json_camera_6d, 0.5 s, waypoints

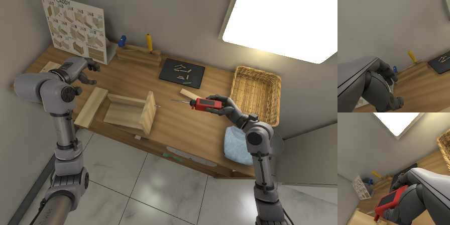R 173 -36 639, -97 -9 22, 20 -81 56, 35, tips 15 20 124, 23 71 125, 5 71 125, -13 70 121, -32 64 109. L -300 -151 600, 15 9 98, -13 99 -6, 36, tips 15 -21 125, 23 -72 125, 5 -72 125, -13 -73 122, -34 -73 109. Base. Head 0 66. Camera 1528, 0 -41 -91
{"right": {"position": [0.173, -0.036, 0.639], "rotation": [-0.126, -0.585, -0.801, 0.204, -0.806, 0.556], "gripper": 0.035, "thumb": [0.015, 0.020, 0.124], "index": [0.023, 0.071, 0.125], "middle": [0.005, 0.071, 0.125], "ring": [-0.013, 0.070, 0.121], "little": [-0.032, 0.064, 0.109]}, "left": {"position": [-0.300, -0.151, 0.600], "rotation": [0.979, 0.122, -0.164, -0.134, 0.989, -0.065], "gripper": 0.036, "thumb": [0.015, -0.021, 0.125], "index": [0.023, -0.072, 0.125], "middle": [0.005, -0.072, 0.125], "ring": [-0.013, -0.073, 0.122], "little": [-0.034, -0.073, 0.109]}, "base": [0.000, 0.000, 0.000], "head": [0.000, 1.150]}

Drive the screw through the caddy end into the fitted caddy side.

{"right": {"position": [0.174, -0.002, 0.712], "rotation": [-0.126, -0.586, -0.801, 0.205, -0.805, 0.557], "gripper": 0.020, "thumb": [0.022, 0.068, 0.102], "index": [0.021, 0.043, 0.115], "middle": [0.005, 0.055, 0.119], "ring": [-0.013, 0.063, 0.120], "little": [-0.031, 0.065, 0.109]}, "left": {"position": [-0.306, -0.113, 0.717], "rotation": [0.943, 0.090, -0.321, -0.207, 0.913, -0.352], "gripper": 0.036, "thumb": [0.015, -0.021, 0.125], "index": [0.023, -0.072, 0.125], "middle": [0.005, -0.072, 0.125], "ring": [-0.013, -0.074, 0.122], "little": [-0.034, -0.073, 0.109]}, "base": [0.000, 0.000, 0.000], "head": [-0.001, 1.150]}
